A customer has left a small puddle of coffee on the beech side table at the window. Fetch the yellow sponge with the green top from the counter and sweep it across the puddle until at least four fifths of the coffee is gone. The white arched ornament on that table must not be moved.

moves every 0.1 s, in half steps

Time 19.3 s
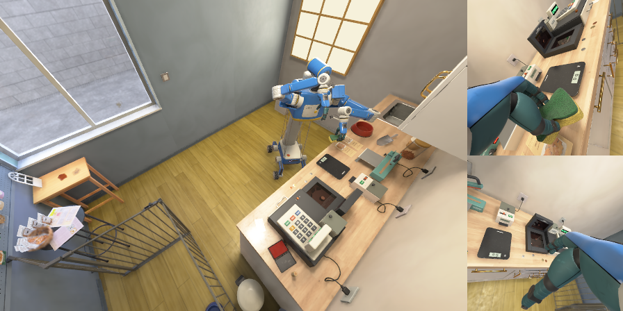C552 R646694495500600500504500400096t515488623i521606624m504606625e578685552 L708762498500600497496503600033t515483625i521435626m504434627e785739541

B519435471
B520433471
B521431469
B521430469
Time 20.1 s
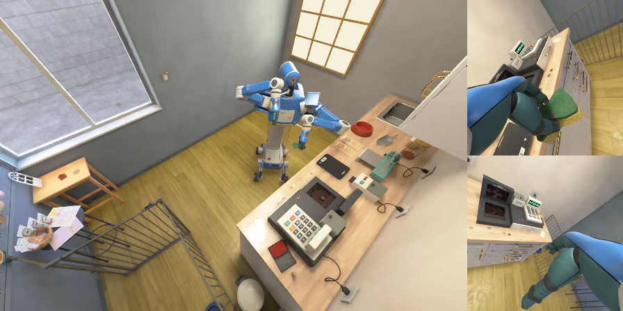C552 R562694486500600500485500401096t515488623i521606624m504606625e506685555 L623763478499600497515503599033t515483625i521435626m504434627e707739506

B521428468
B521427467
B522428467
B522427468
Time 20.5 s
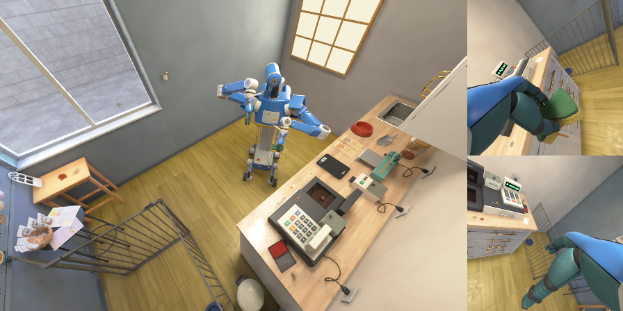C552 R517694488500600500475500403096t515488623i521606624m504606625e469685563 L578762474499600497524503597033t515483625i521435626m504434627e664739494

B521429468
B521430469
B521431469
B520433470
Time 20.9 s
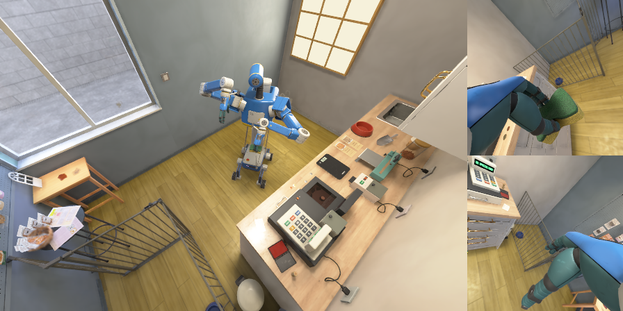C552 R474694494500600500466500406096t515488623i521606624m504606625e434685573 L534762474499600497534503594033t515483625i521435626m504434627e622739486

B520435471
B519438472
B519439473
B518441474
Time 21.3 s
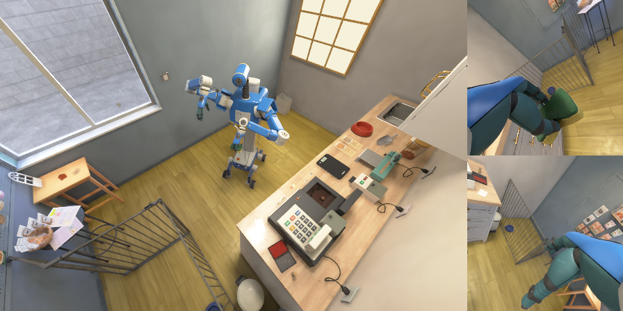C552 R437694503500600500458500409096t515488623i521606624m504606625e403685585 L494762478499600497542503591033t515483625i521435626m504434627e583739482

B517444475
B516447476
B515450478
B515453479
